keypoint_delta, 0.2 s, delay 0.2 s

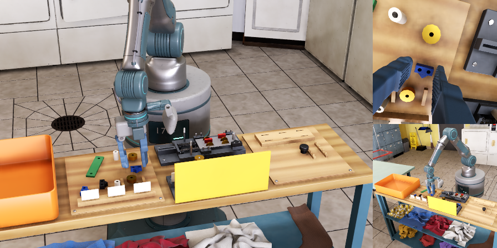R -129 890 1385, 7 100 2, 98 -7 16, 38. Base. Camera 1725, 0 48 87, 100 0 0

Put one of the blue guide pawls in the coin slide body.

R500516501500500499500500499 B500500500
